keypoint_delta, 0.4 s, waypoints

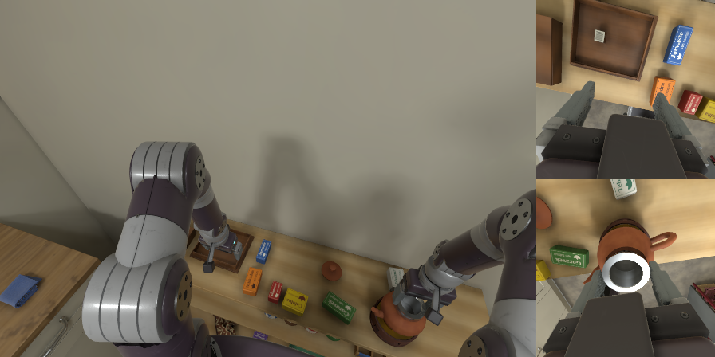R 381 700 253, 0 100 -1, 96 0 -29, 71. L -143 722 422, -1 97 22, 95 7 -29, 94. Base. Camera 872, 0 69 72, 100 0 0

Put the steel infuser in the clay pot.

R500520499509500499490500505 L500500500500500501501500501 B500500500
